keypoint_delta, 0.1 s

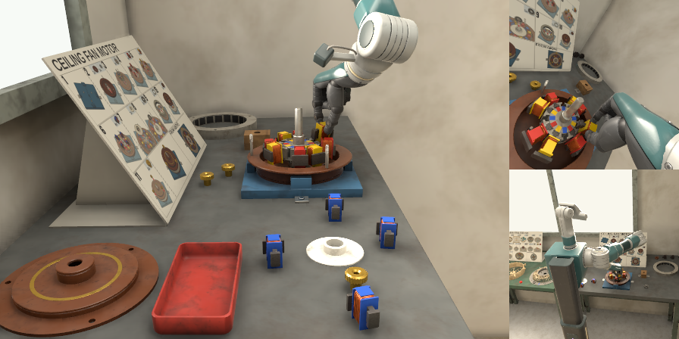R 125 233 883, -11 97 20, -41 -23 88, 5, tips 15 32 124, 16 59 126, 6 45 63, -10 42 56, -22 42 51. Base. Camera 332, -1 34 94, 100 4 0

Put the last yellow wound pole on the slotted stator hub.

R499502501499499503503501495t504530487i505470485m500499500r500500500l500500500 B500500500
